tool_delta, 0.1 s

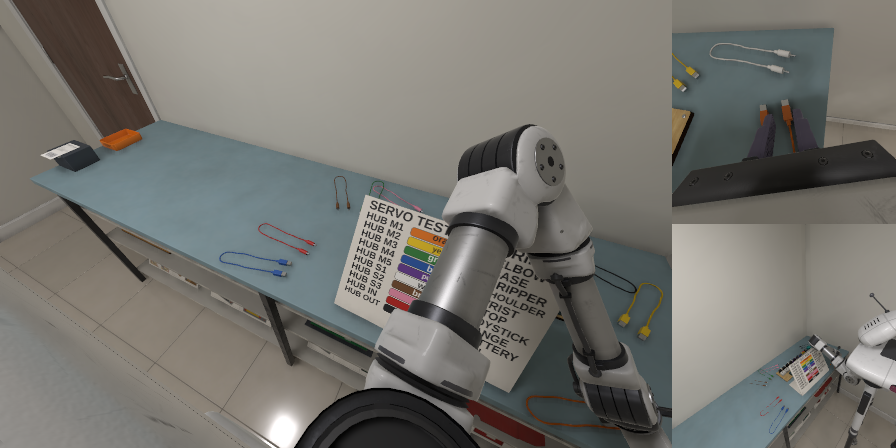R 555 592 79, 70 71 -6, -10 1 -100, 26. Base. Camera 644, 0 71 71, 100 0 0

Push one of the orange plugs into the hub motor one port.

R499501500499500500500 B500500500
